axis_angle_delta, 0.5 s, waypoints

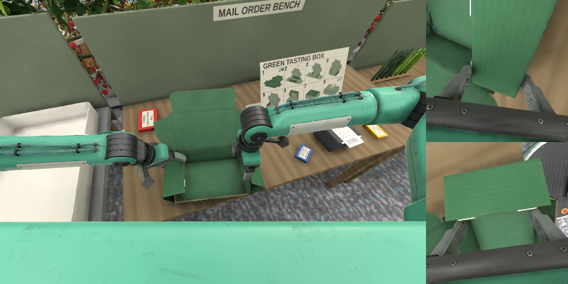R 407 -105 106, 1 0 -100, -99 -11 -1, 95. L 423 145 86, 28 -42 -86, -7 89 -46, 78. Base. Head 0 55. Camera 126 0 640, 57 0 -82, 0 -100 0

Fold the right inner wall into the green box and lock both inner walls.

right position: 0.1 -1.4 -2.1; rotation: -0.98 0.18 0.04 0.1; gripper: 8.4
left position: 0.0 0.0 -0.4; rotation: 0.46 0.71 0.53 0.1; gripper: 7.7
base: 0.0 0.0 0.0
